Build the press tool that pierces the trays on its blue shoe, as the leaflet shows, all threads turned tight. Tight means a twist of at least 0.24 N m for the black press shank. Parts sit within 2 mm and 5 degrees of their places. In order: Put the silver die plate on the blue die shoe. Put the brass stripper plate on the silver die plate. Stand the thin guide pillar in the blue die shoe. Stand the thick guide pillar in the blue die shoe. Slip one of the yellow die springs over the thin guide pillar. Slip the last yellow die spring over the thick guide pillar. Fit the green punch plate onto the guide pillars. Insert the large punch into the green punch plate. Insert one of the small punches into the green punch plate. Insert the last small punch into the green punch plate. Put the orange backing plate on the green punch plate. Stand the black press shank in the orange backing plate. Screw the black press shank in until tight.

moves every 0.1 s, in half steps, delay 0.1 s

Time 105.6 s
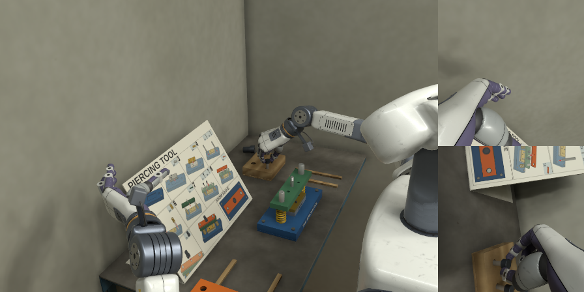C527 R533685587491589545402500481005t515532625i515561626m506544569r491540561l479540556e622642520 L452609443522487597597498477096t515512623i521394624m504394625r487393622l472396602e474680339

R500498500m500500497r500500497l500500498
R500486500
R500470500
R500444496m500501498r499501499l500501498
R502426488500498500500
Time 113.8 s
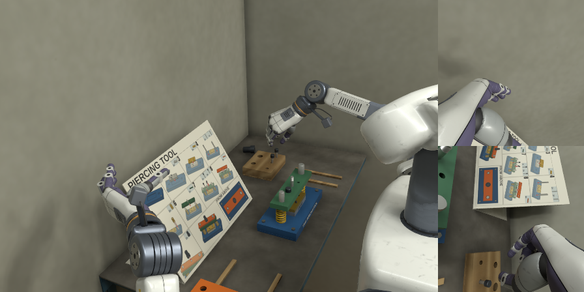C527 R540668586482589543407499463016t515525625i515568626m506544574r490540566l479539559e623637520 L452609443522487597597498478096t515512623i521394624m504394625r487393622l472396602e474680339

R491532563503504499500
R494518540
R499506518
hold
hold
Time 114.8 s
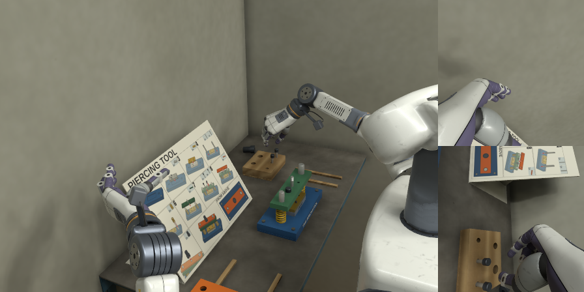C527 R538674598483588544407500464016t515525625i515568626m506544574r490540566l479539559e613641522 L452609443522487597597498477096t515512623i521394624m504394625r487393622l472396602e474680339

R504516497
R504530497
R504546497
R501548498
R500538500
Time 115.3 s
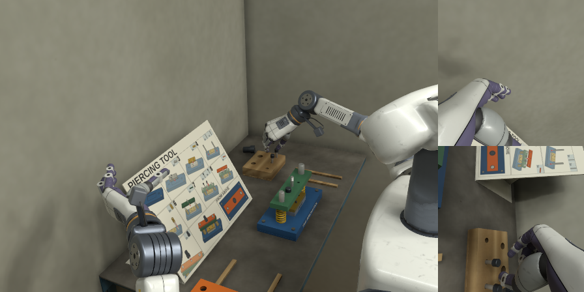C527 R539682597483588544407500464016t515525625i515568626m506544574r490540566l479539559e615643521 L452609443522487597597498477096t515512623i521394624m504394625r487393622l472396602e474680339

R500522500
hold
R500502500
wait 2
Rt500507500i500494500
hold
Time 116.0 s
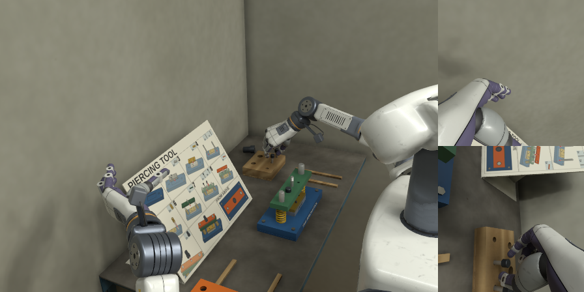C527 R539685597483588544407500464014t515527625i515567626m506544574r490540566l479539559e614644521 L452609443522487597597498477096t515512623i521394624m504394625r487393622l472396602e474680339

Rt500506500i501493500
Rt500506500i501493500
Rt500506500i501493500
Rt500502499i500497499
Rt501506498i501494498m500500499
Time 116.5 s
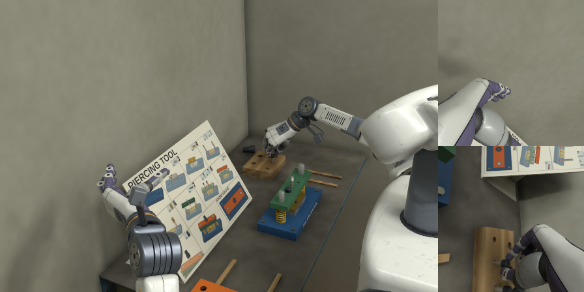C527 R539685597483588544407500464004t515533626i516560627m506544574r490540566l479539559e614644521 L452609443522487597597498477096t515512623i521394624m504394625r487393622l472396602e474680339

Rt501509497i501491497m500500497r500500497l500500497
Rl501500497
Ri501491497m500500497r500500497
Rm500500497r500500497l501501498
Rm500500497l500500498
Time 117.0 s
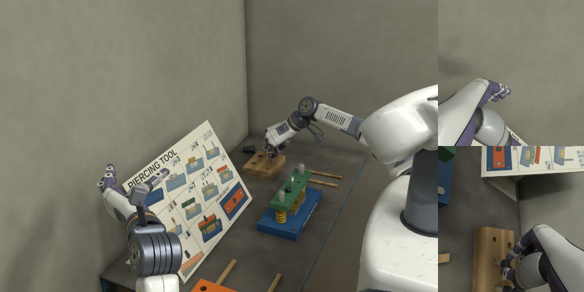C527 R539685597483588544407500464003t515534625i516559626m506544569r490540561l479540555e614644521 L452609443522487597597498477096t515512623i521394624m504394625r487393622l472396602e474680339

hold
Rm500500497r500500497l500500498
R500492500
R500478500
R500454496m500500497r500501499l500501499
R503430486e514472503
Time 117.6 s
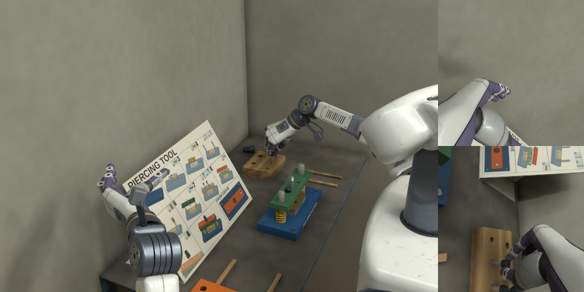C527 R539681597483588544407500464003t515534625i516559626m507544566r490540558l479540553e615643521 L452609443522487597597498477096t515512623i521394624m504394625r487393622l472396602e474680339

R507424463e540462497
R513438430500502500500r499501499
R517456402
R518462391
R517464389
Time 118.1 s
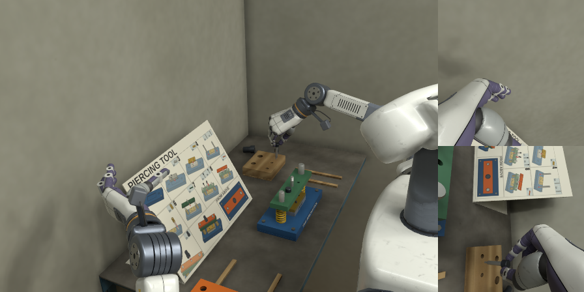C527 R543665576484588545406500465003t515534625i516559626m507544564r490542558l478541552e633630517 L452609443522487597597498477096t515512623i521394624m504394625r487393622l472396602e474680339

R516466391
R516468391497502501500
R515470392e555450457
R513476393e548458458
R510484394500502500500e543464459
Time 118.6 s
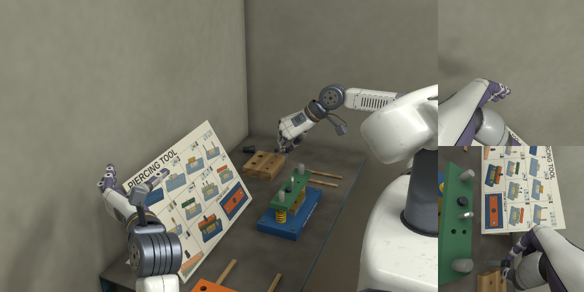C527 R546658548484588544406500466003t515534625i516559626m507544564r490542558l478541552e649616506 L452609443522487597597498477096t515512623i521394624m504394625r487393622l472396602e474680339

R506498414e529466468
R502514446498502499500e517480482
R500518475
hold
R500502500499500502500
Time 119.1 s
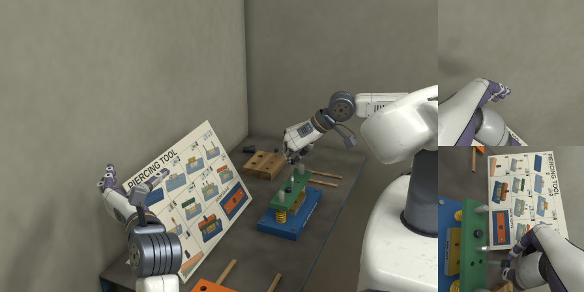C527 R547660538486589544405501468003t515534625i516559626m507544564r490542558l478541552e653611501 L452609443522487597597498477096t515512623i521394624m504394625r487393622l472396602e474680339

hold
R500500500
hold
R497502501497500494500
R496504503494500490500
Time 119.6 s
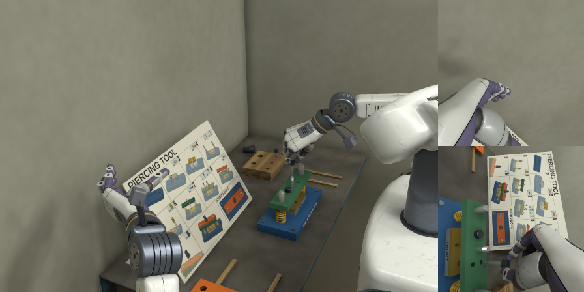C527 R547660538486589543405501468003t515534625i516559626m507544564r490542558l478541552e653611502 L452609443522487597597498477096t515512623i521394624m504394625r487393622l472396602e474680339

R496506503496500491500
R499510502
R500510500
R501512498
R500512500
